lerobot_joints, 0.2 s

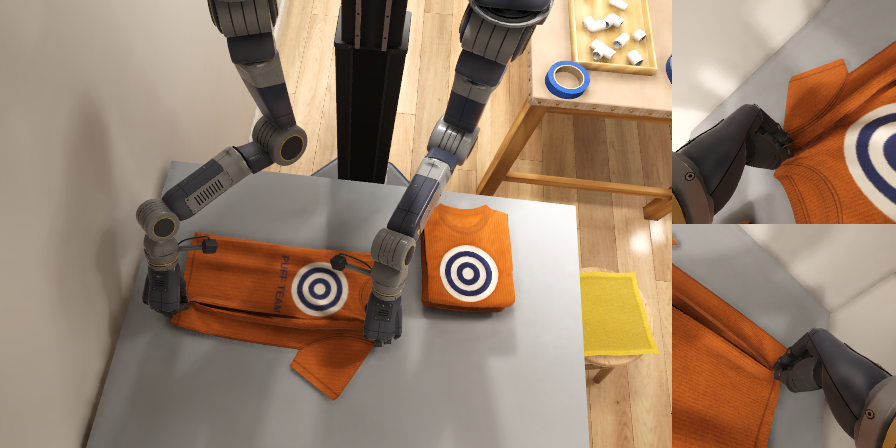R joints -17 19 58 80 10 -63 -47, 501 -352 802, 0 0 -100, 100 0 0, 0, tips 16 39 124, 22 51 126, 3 48 125, -13 47 122, -28 49 110. L joints -20 10 -1 83 -14 -58 25, 503 76 801, 0 0 -100, -100 0 0, 0, tips 15 -37 125, 21 -51 126, 2 -52 126, -13 -47 122, -28 -49 109. Torso joints 654. Base. Camera 716 38 1890, -38 -6 -92, -13 99 -1
{"right_j1.pos": -16.8, "right_j2.pos": 19.3, "right_j3.pos": 58.4, "right_j4.pos": 80.3, "right_j5.pos": 9.6, "right_j6.pos": -63.2, "right_j7.pos": -46.7, "right_grip.pos": 0, "right_thumb_x.pos": 15.9, "right_thumb_y.pos": 39.5, "right_thumb_z.pos": 124.5, "right_index_x.pos": 22.3, "right_index_y.pos": 51.2, "right_index_z.pos": 126.0, "right_middle_x.pos": 3.4, "right_middle_y.pos": 48.5, "right_middle_z.pos": 124.7, "right_ring_x.pos": -12.6, "right_ring_y.pos": 47.2, "right_ring_z.pos": 121.8, "right_little_x.pos": -28.0, "right_little_y.pos": 49.2, "right_little_z.pos": 109.5, "left_j1.pos": -20.4, "left_j2.pos": 9.6, "left_j3.pos": -0.8, "left_j4.pos": 83.2, "left_j5.pos": -14.4, "left_j6.pos": -58.4, "left_j7.pos": 24.9, "left_grip.pos": 0, "left_thumb_x.pos": 14.5, "left_thumb_y.pos": -37.1, "left_thumb_z.pos": 124.9, "left_index_x.pos": 21.3, "left_index_y.pos": -51.4, "left_index_z.pos": 126.0, "left_middle_x.pos": 2.5, "left_middle_y.pos": -52.1, "left_middle_z.pos": 126.3, "left_ring_x.pos": -12.8, "left_ring_y.pos": -47.5, "left_ring_z.pos": 121.5, "left_little_x.pos": -28.1, "left_little_y.pos": -48.9, "left_little_z.pos": 109.5, "t1.pos": 653.6, "forward.pos": 0.0, "left.pos": 0.0, "turn_left.pos": 0.0}

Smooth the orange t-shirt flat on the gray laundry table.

{"right_j1.pos": -17.5, "right_j2.pos": 18.2, "right_j3.pos": 58.5, "right_j4.pos": 83.4, "right_j5.pos": 10.1, "right_j6.pos": -65.4, "right_j7.pos": -45.8, "right_grip.pos": 0, "right_thumb_x.pos": 21.7, "right_thumb_y.pos": 82.9, "right_thumb_z.pos": 97.1, "right_index_x.pos": 17.1, "right_index_y.pos": 22.9, "right_index_z.pos": 110.5, "right_middle_x.pos": 5.4, "right_middle_y.pos": 36.3, "right_middle_z.pos": 117.3, "right_ring_x.pos": -12.6, "right_ring_y.pos": 47.4, "right_ring_z.pos": 121.7, "right_little_x.pos": -27.9, "right_little_y.pos": 49.5, "right_little_z.pos": 109.5, "left_j1.pos": -20.6, "left_j2.pos": 8.5, "left_j3.pos": -1.0, "left_j4.pos": 86.4, "left_j5.pos": -14.3, "left_j6.pos": -60.6, "left_j7.pos": 24.8, "left_grip.pos": 0, "left_thumb_x.pos": 21.6, "left_thumb_y.pos": -83.0, "left_thumb_z.pos": 97.2, "left_index_x.pos": 18.0, "left_index_y.pos": -23.4, "left_index_z.pos": 111.0, "left_middle_x.pos": 5.2, "left_middle_y.pos": -37.3, "left_middle_z.pos": 118.6, "left_ring_x.pos": -12.8, "left_ring_y.pos": -48.2, "left_ring_z.pos": 121.5, "left_little_x.pos": -28.0, "left_little_y.pos": -48.9, "left_little_z.pos": 109.5, "t1.pos": 653.8, "forward.pos": 0.0, "left.pos": -0.1, "turn_left.pos": 0.0}
